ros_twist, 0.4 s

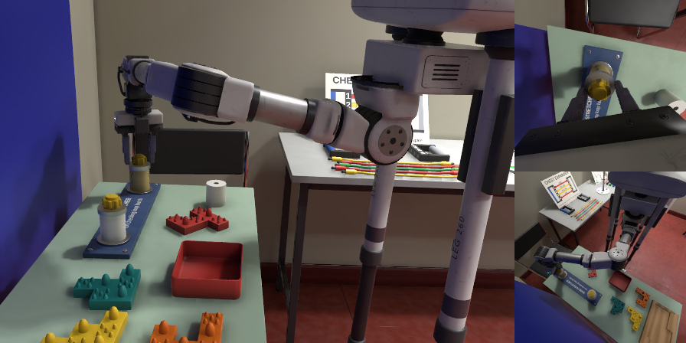R 692 -369 100, 0 0 -100, -99 -17 0, 51. Base. Camera 723 830 477, -26 -91 -32, -96 26 5

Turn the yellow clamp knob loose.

twist: {linear: {x: 0.001, y: 0.000, z: -0.001}, angular: {x: 0.00, y: 0.00, z: 0.00}}
gripper: {position: 0.011}
cmd_vel: {linear: {x: 0.000, y: 0.000}, angular: {z: 0.000}}
